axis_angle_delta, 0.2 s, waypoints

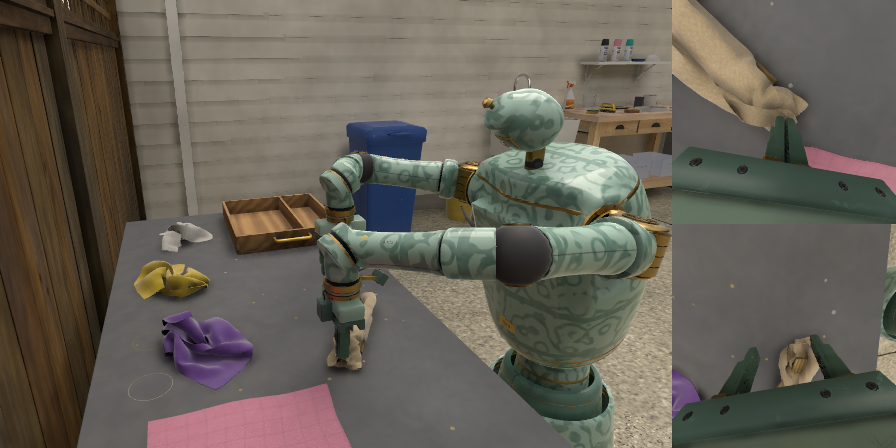R 541 -150 91, -1 1 -100, -100 1 1, 68. L 624 92 37, 0 0 -100, 1 100 0, 2. Base. Camera 886 816 563, -31 -89 -33, -94 33 0

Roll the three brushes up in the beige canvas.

right position: -1.3 3.3 -0.9; rotation: 0.00 -0.01 -1.00 12.9
left position: 0.0 0.0 0.0; rotation: 0.16 -0.98 -0.12 0.4; gripper: 0.3
base: 0.0 0.0 0.0
